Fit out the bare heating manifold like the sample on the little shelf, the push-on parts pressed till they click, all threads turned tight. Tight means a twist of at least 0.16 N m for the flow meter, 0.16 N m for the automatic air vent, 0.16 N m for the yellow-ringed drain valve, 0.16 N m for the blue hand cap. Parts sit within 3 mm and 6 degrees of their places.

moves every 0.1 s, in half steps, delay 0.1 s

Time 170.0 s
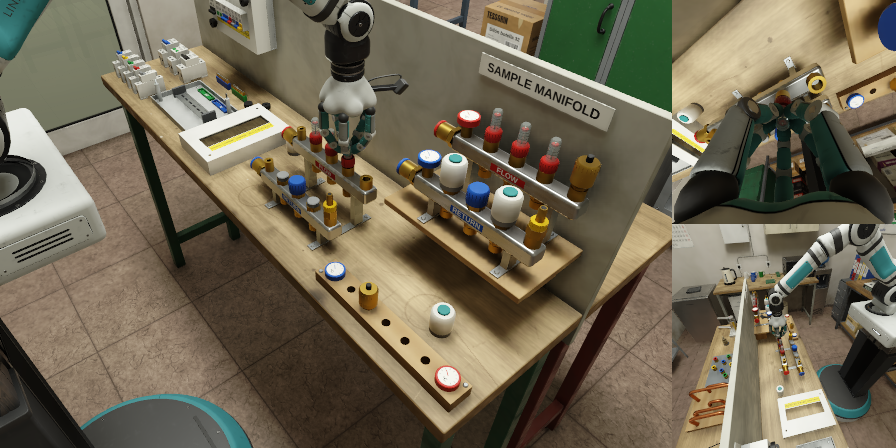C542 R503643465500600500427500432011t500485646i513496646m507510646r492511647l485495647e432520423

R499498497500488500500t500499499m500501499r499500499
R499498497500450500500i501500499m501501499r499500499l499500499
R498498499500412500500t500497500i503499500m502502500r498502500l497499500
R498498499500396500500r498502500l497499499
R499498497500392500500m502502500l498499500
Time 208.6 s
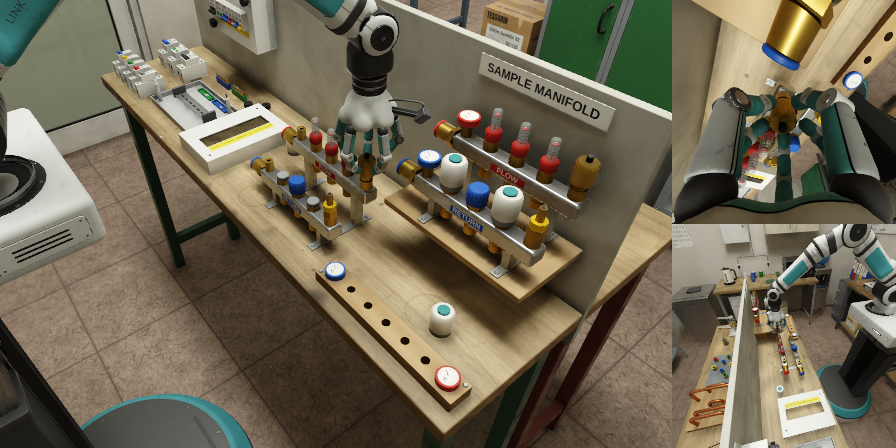C542 R512644453500600500402500479040t500472647i527491646m516523647r484522646l473492647e436522419

Rt500502499m500499500l501500500
Rt500505499i496501500m497496500r502497500l504501500
R499498497500502500500t500505500i496502500l505501500
R499498497500504500500t500504500i496502500m497496500r502497500l505501500
R499498497500506500500t500503500i496502500m498497500r502497500l501500500
R499500497500536500500t500502499i498501499m498498499r501498499l504501498
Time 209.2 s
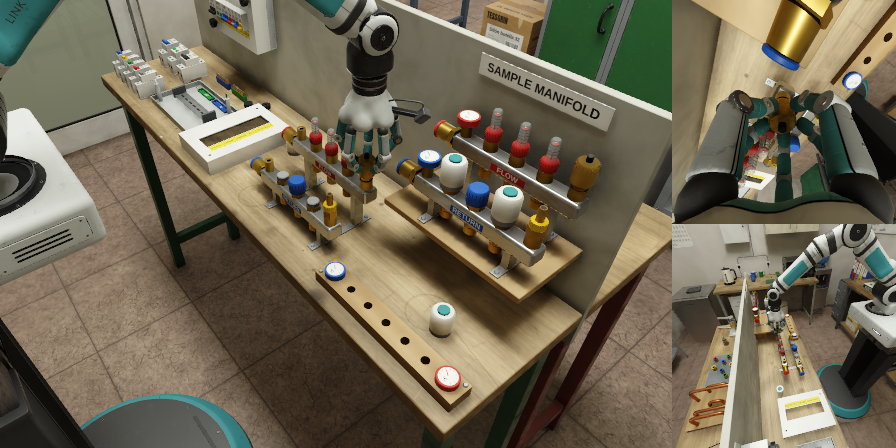C542 R512643453500600500402500480032t500476647i524492646m514520647r485520646l475492647e436522418

R499500497500578500500t500506497i493502496m495493496r504494496l510503495
R499500497500602500500t500507496i492503495m494492494r505491495l512503494
R499498497500608500500t500507496i491503495m494491494r505491495l512503494
R499498497500608500500t500508496i491503496m493490494r506489495l513504494
R501496498500608500500t500509496i489503495m492489494r507488494l514504493
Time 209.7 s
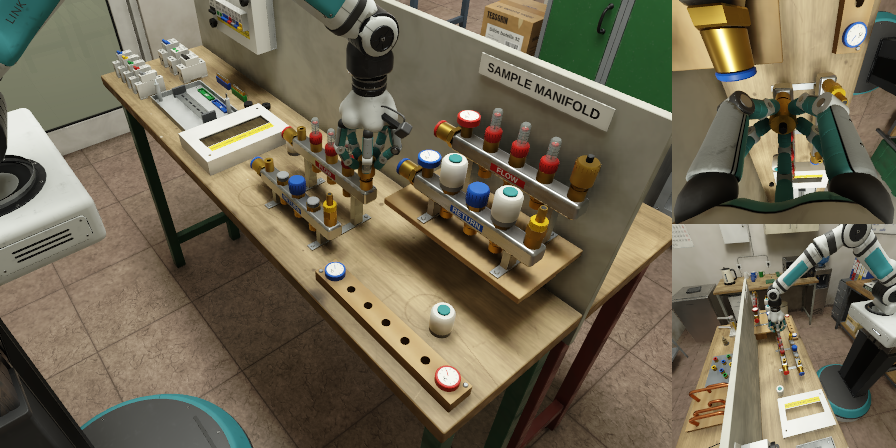C542 R512644453499600500411499545029t500478646i520494645m513518646r487519645l477493646e436522419

R501496498500608500500
R501496496498608499500r506488494
R501496496498608499500m491489493
R501498496501608498500
R501498496501608498500
